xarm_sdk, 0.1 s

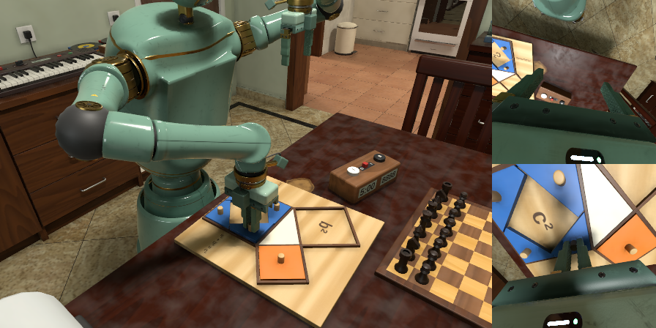R 504 -209 44, 1 0 -100, 100 -1 1, 12. L 358 202 302, 0 0 -100, 0 100 0, 110. Base. Camera 869 -690 592, -52 66 -54, 79 61 -1
right.set_servo_cartesian([503.6, -208.8, 44.1, 179.7, 0.1, 89.4])
right.set_gripper_position(95)
left.set_servo_cartesian([358.0, 202.3, 302.3, -179.9, -0.1, -179.9])
left.set_gripper_position(850)
base.move(0.0, 0.0, 0.0)

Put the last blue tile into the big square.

right.set_servo_cartesian([505.4, -210.1, 41.5, 179.6, 0.1, 89.4])
right.set_gripper_position(2)
left.set_servo_cartesian([357.9, 202.4, 302.3, -179.9, -0.1, -179.9])
base.move(0.1, 0.2, 0.0)
